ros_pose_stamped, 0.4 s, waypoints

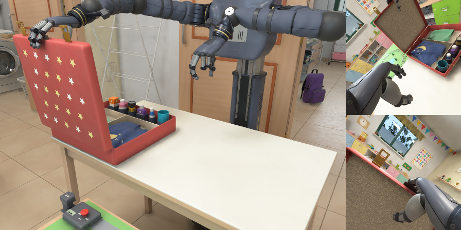R 852 -280 383, 50 0 -86, 86 0 50, 71, tips 15 4 125, 21 91 125, 4 90 126, -13 90 121, -28 93 108. L 475 54 277, 0 0 -100, -93 36 0, 55, tips 15 -12 125, 24 -81 125, 6 -82 125, -10 -41 66, -22 -39 59. Base. Camera 1341 560 533, -74 -55 -38, -60 80 0
right_pose: {position: {x: 0.8523, y: -0.2801, z: 0.3830}, orientation: {x: 0.684, y: 0.682, z: 0.184, w: 0.185}}
right_gripper: {position: 0.0714}
right_thumb: {thumb_x: 0.0152, thumb_y: 0.0041, thumb_z: 0.1249}
right_index: {index_x: 0.0213, index_y: 0.0910, index_z: 0.1250}
right_middle: {middle_x: 0.0041, middle_y: 0.0901, middle_z: 0.1257}
right_ring: {ring_x: -0.0125, ring_y: 0.0903, ring_z: 0.1214}
right_little: {little_x: -0.0277, little_y: 0.0925, little_z: 0.1080}
left_pose: {position: {x: 0.4747, y: 0.0543, z: 0.2768}, orientation: {x: 0.564, y: -0.826, z: 0.000, w: 0.000}}
left_gripper: {position: 0.0549}
left_thumb: {thumb_x: 0.0151, thumb_y: -0.0116, thumb_z: 0.1247}
left_index: {index_x: 0.0242, index_y: -0.0813, index_z: 0.1251}
left_middle: {middle_x: 0.0064, middle_y: -0.0817, middle_z: 0.1250}
left_ring: {ring_x: -0.0097, ring_y: -0.0406, ring_z: 0.0657}
left_little: {little_x: -0.0216, little_y: -0.0392, little_z: 0.0592}
base: {forward: 0.0000, left: 0.0000, turn_left: 0.000}

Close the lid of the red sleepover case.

right_pose: {position: {x: 0.8411, y: -0.2785, z: 0.3810}, orientation: {x: 0.681, y: 0.685, z: 0.183, w: 0.183}}
right_gripper: {position: 0.0705}
right_thumb: {thumb_x: 0.0153, thumb_y: 0.0039, thumb_z: 0.1248}
right_index: {index_x: 0.0215, index_y: 0.0883, index_z: 0.1252}
right_middle: {middle_x: 0.0041, middle_y: 0.0900, middle_z: 0.1257}
right_ring: {ring_x: -0.0126, ring_y: 0.0901, ring_z: 0.1214}
right_little: {little_x: -0.0278, little_y: 0.0919, little_z: 0.1079}
left_pose: {position: {x: 0.4749, y: 0.0544, z: 0.2768}, orientation: {x: 0.563, y: -0.826, z: 0.003, w: -0.001}}
left_gripper: {position: 0.0557}
left_thumb: {thumb_x: 0.0148, thumb_y: -0.0111, thumb_z: 0.1247}
left_index: {index_x: 0.0242, index_y: -0.0815, index_z: 0.1252}
left_middle: {middle_x: 0.0064, middle_y: -0.0810, middle_z: 0.1250}
left_ring: {ring_x: -0.0098, ring_y: -0.0406, ring_z: 0.0658}
left_little: {little_x: -0.0209, little_y: -0.0390, little_z: 0.0583}
base: {forward: 0.0000, left: 0.0000, turn_left: 0.001}
